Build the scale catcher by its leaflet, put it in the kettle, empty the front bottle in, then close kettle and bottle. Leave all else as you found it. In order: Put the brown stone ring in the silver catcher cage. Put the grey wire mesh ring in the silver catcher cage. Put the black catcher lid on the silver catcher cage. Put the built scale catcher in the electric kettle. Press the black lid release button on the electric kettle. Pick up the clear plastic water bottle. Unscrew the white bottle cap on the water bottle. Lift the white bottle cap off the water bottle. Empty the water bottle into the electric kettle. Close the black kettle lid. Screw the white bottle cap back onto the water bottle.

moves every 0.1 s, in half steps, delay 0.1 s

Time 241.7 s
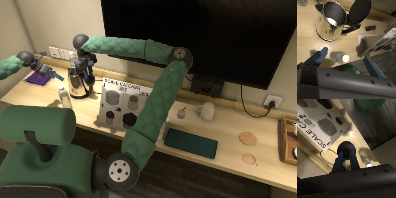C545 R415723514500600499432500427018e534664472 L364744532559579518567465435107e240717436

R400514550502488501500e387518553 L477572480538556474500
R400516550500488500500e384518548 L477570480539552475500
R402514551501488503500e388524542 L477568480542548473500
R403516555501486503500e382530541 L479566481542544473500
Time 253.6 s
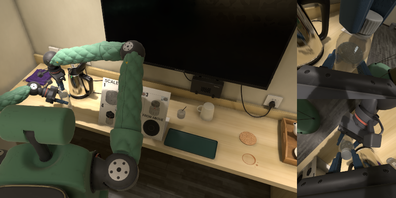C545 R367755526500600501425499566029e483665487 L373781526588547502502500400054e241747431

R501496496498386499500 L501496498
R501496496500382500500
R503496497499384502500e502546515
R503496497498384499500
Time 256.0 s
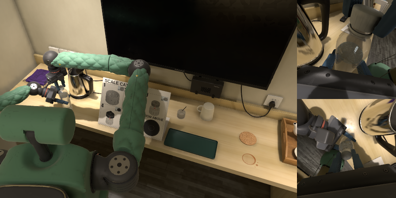C545 R367755526500600501558500582029e490698495 L373781526588547502502500400054e241747430

hold
hold
R503496497500504500500
R503498497500524500500
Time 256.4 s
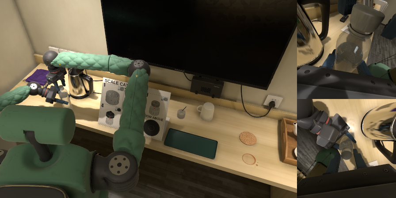C545 R367755526500600500550500587039e490698495 L373781526589546502502500400054e241747430

R503498497500548500500e489496501
R501498498500576500500
R501496498500596500500
R503498497500604500500
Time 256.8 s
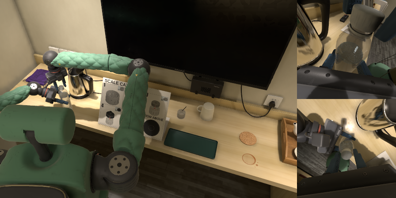C545 R367755526500600500580500561039e490696494 L373781526589546502502500400054e241747430

R503498499500606500500
R503498499500608500500
R501498498500606500500e490490499
R503498497500610500500
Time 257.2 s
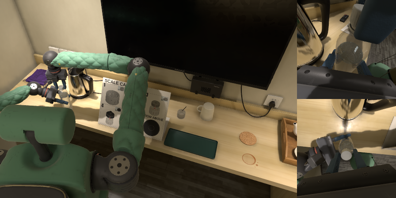C545 R367755526501600500599499490039e489694494 L373781526589547502502500400054e241747430

R503498497500608500500
R503498499502606501500
R503498499502608501500
R501498496500608500500e485490500
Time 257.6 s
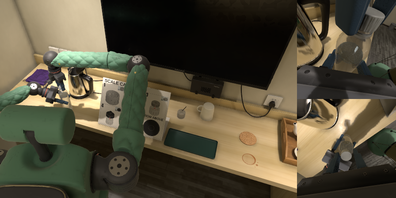C545 R367755526500600500565500424039e489690494 L373781526589547502502500400054e241747430

R501498496500604500500
R501498498500586500500
R503498499500560500500
R503498499500532500500
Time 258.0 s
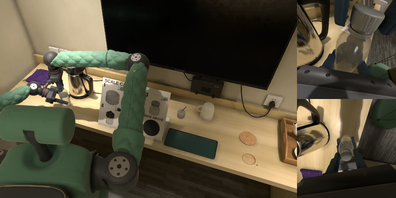C545 R367756526500600499504499400039e489687493 L373781526589546502502500400054e241747430

hold
hold
R501496496502500501461
hold
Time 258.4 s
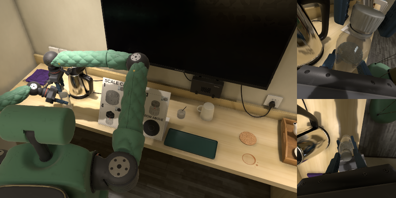C545 R367756526500600499495499400039e489686493 L373781526589547502502500400054e241747430

hold
hold
R503496499500496500500
R503496499500476500500
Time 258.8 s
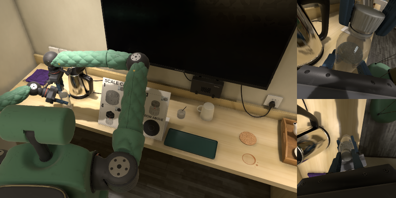C545 R367756526500600500495500400029e489686493 L373781526589546502502500400054e241747430

R503496499499452502500
R501496496500424500500e490522505
R501496496500406500500
R501496496500394500500
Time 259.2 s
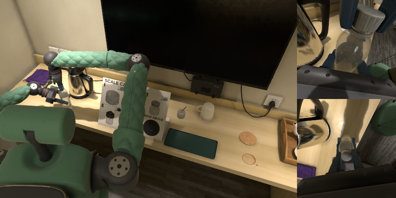C545 R367756526500600500535500406029e489688493 L373781526588547502502500400054e241747430

R503496497498394499500
R503496497498390499500
R501496498498392499500e490524505
R501496496498392499500
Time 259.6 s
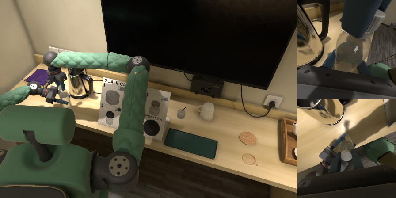C545 R367756526501600500589500455029e489692494 L373781526588547502502500400054e241747430

R501496496498392499500
R503496497498392499500
R503496497498392499500
R503496497498392499500
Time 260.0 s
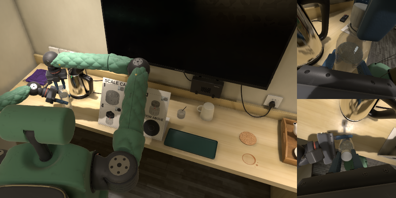C545 R367756526501600500596499529029e489695494 L373781526588547502502500400054e241747430

R503496497498394499500e491520503
R501496496500416500500
R501496496500438500500
R501492498500468500500
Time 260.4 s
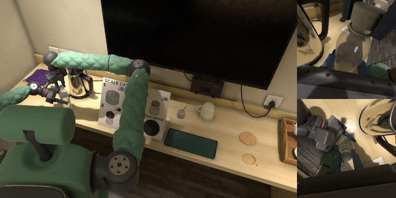C545 R367755526500600501558499582029e490698495 L373781526588547502502500400054e241747431

R503488499
hold
R503494497
hold
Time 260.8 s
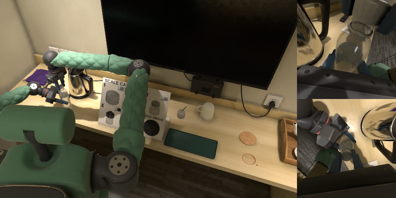C545 R367754526500600500550500587029e490698495 L373781526589547502502500400054e241747430

hold
R503476499
R506454500
R523434514500504500500
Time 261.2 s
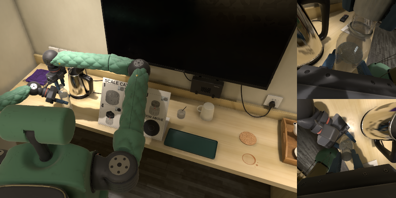C545 R367752526500600500550500587029e490697495 L373781526588547501502500400054e241747430

R545430529500510500500 L503494499
R568436544500516500500 L501476504501496503500
R580450552500518500500 L498458514503490503500
R581456555500518500500e541488490 L491458529508480507500
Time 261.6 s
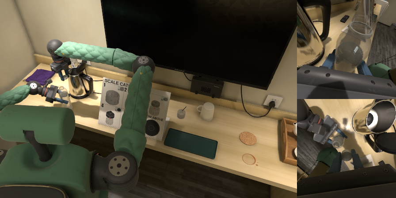C545 R377739533500600500556500583029e496691493 L373778527588547503504500400054e241746431

R576458551500518500500e535486490 L482468543512470510500e493470502
R561466540500514500500 L478476550513466511500e493466502
R542476526500510500500 L477480554515464511500
R521486513 L479484552515462513500
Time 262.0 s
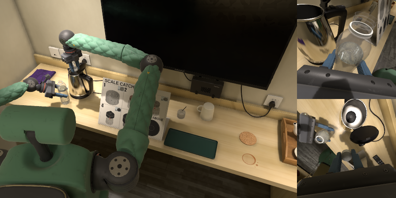C545 R391732543500600500565500576029e505687490 L369773536582552525523509403054e238740430

R508494502 L479482552515462513500
L477480552513464512500
L477480554513462512500
L478482550513464512500
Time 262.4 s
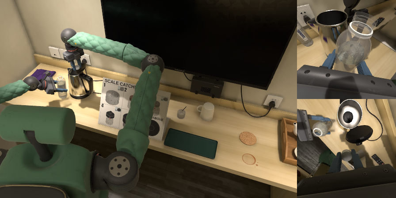C545 R393731544500600500566500575029e507687490 L364771547568555549546521414054e238733431

L479482548515464511500
L476482549515462511500
L476480549515462513500
L476478549515462513500
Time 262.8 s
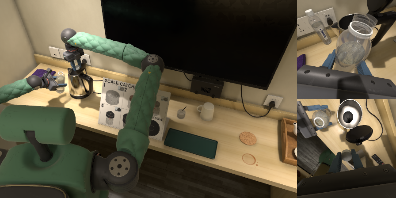C545 R393731544500600500566500575029e507687490 L359768558548553570564533431054e240734434

L476478549515462511500
L476480549515462511500
L475480547515462513500
L475480545515464513500e540522546
